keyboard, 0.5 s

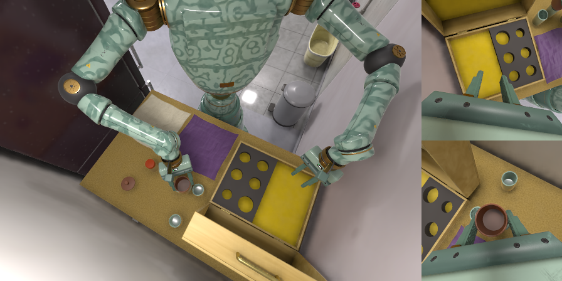R -127 769 132, 15 86 -49, -95 0 -30, 61. L 290 680 136, -34 91 -22, -54 1 84, 38. Base. Camera 880, -2 93 38, 100 2 0

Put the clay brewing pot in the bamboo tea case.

R> d113 s23 e6 x9
